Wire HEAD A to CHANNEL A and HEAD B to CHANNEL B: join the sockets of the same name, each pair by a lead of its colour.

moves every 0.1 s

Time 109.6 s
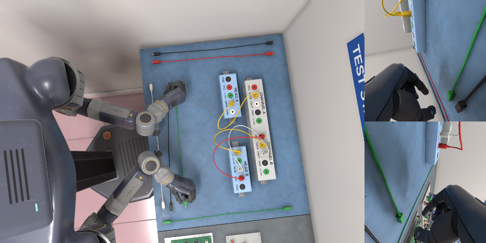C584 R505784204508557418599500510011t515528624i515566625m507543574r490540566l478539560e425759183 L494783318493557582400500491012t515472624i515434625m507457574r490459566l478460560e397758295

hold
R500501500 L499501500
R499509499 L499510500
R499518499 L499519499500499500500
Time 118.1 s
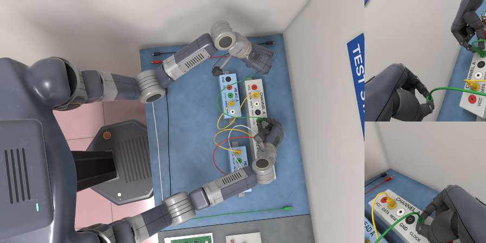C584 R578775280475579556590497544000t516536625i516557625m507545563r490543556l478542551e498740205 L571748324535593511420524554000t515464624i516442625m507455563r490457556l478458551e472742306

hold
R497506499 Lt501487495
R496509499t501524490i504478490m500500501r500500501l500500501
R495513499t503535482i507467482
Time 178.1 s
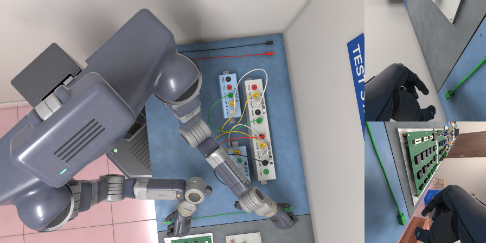C584 R490783182434572478531500405011t515528624i516566625m507543574r490541566l478539560e439760220 L603783194574564521472500596012t515472624i515434626m506456574r491459566l479461560e512756269

hold
hold
R500500500
hold
R499499500
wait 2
R499510500 L500509500
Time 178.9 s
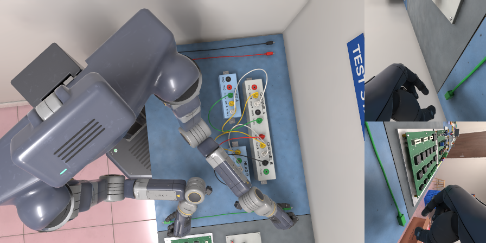C584 R490783182434572478531500405011t515528624i516566625m507543574r490541566l478539560e439760220 L603784194574564521472500596012t515472624i515434626m506456574r491459566l479461560e512756269

R499519500 L500518500500499500500
R499522501500501500500 L499521501
R499520501 L499519500
R499515500 L499515501
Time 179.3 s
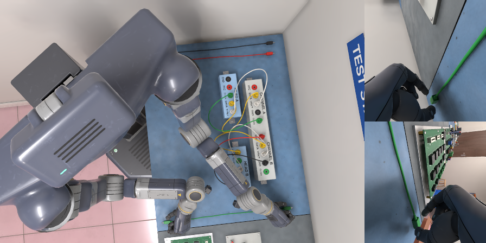C584 R490793182434572479530500405011t515528624i516566625m507543574r490541566l478539560e438761220 L604793194573564522471500596012t515472624i515434626m506456574r491459566l479461560e512756269

R499509500 L499508501500499500500
R499504500 L499504501
L499500500
R499500501
R499500501500501500500
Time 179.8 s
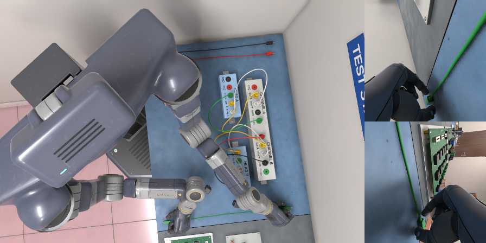C584 R490795182434572479530500405011t515528624i516566625m507543574r490541566l478539560e437761220 L603795194573564523470500595012t515472624i515434626m506456574r491459566l479461560e512756269

hold
hold
R499499500t500503500i500496500 Lt500498501i500505500
Rt500504500 Lt500497501i500506500
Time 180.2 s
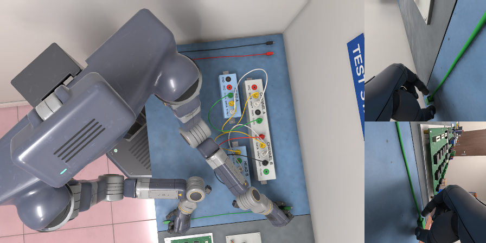C584 R490795182433572479529500404009t515529624i515564625m507543574r490541566l478539560e438761220 L603795194573564523470500595011t515472624i515436626m506456574r491459566l479461560e512756269

R499500500t500504500i500495500 Lt500496501i501506500
Rt500504500i500495500 Lt500494500i501507500
Rt500504500i501495500 Lt500494500i501506500
Rt500504500i501494500 Lt500494500i501507500
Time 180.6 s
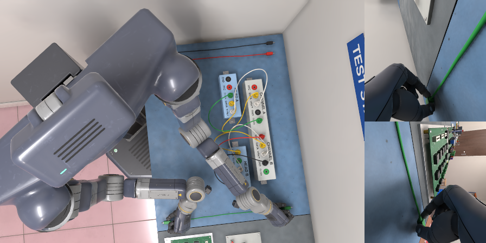C584 R490795181433572479529500404003t515534624i516560626m507543574r490541566l478539560e438761220 L603795194573564523470500595003t515467625i516442626m506456575r491459566l479461560e512756269

Rt500504500i501494500 Lt500496499i500504499
Rt500501500i500497499 L499500501t501492497i501508497m500500498r500500499l500500499
R499501501t500505498i501493497m500500499r500500499l501500499 L500501501t501488495i502512494m501500497r500500497l501500497
Rt501509497i502489496m500500497r500500497l501500497 Lt501487496i502513495
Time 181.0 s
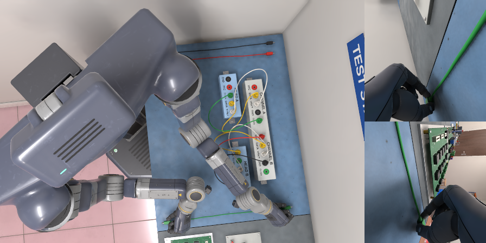C584 R490795181433572479529500404001t515535624i516559626m507543574r490541565l479539559e438760220 L604795194573564523470500595001t515466624i516443626m506456572r491459564l479461558e512756269

Rt501510497i502488496 Lt501487496i502513495m500500497r499500497
R499500501t501510497i502487496m500500497r500500497 Lm500500497r499500497l501500497
Rm500500497r500500497l501501497 L499500500m500500497
Rt501511497m500500497 L499501500m500500497r500500497
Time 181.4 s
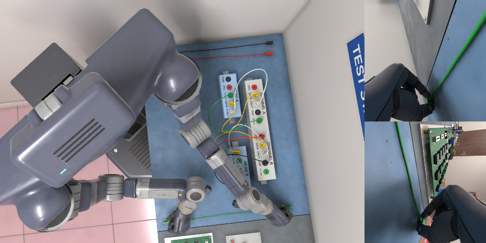C584 R490795182433572479529500404000t515535624i516558626m507543570r490540561l479540556e438761220 L604795194573564523470500595001t514465624i516443626m507456569r490460561l479461555e512756269

Rm500500497r500500497 Lt502487496m500500497r500499497l500500498
Rm500500497r500501497l500500498 L499501501
L499502501m500500497r500499497l500499498
R499501500m500500497r500501497l500500498
hold
Rm500500497l500501498 Lm500499497r500499499l500499499
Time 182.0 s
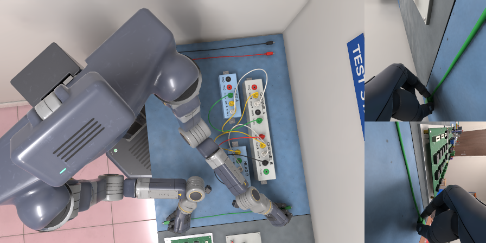C584 R489795182433572479529500404000t515536624i516558626m507544565r490541557l479540552e438760220 L603795194573564523470500595001t514465624i516443626m507456565r490459557l479460552e512756269

hold
Rt502511496m500501498r499501499
hold
R499500500t502512496i502486495r500501499l500501499 L499500500t503486496i503515495r499499499l500499499
